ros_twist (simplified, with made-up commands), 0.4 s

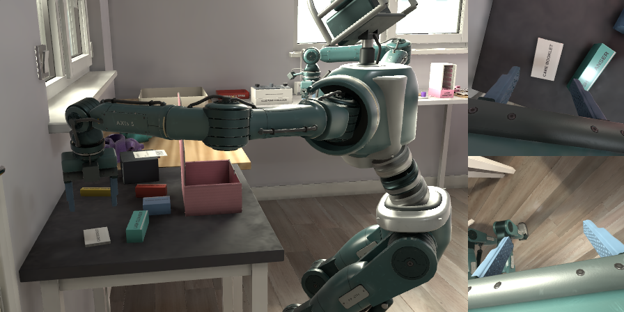R 314 -475 144, 0 0 -100, 0 -100 0, 110. L 517 513 95, 14 -15 -98, -72 -69 0, 79. Base. Camera -205 1312 480, 41 -87 -26, -91 -42 -1

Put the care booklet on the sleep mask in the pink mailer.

right_twist: {linear: {x: 0.000, y: 0.000, z: 0.000}, angular: {x: 0.00, y: 0.00, z: 0.00}}
right_gripper: {position: 0.110}
left_twist: {linear: {x: 0.018, y: -0.020, z: -0.132}, angular: {x: 0.00, y: 0.00, z: 0.00}}
left_gripper: {position: 0.079}
cmd_vel: {linear: {x: 0.000, y: 0.000}, angular: {z: 0.000}}
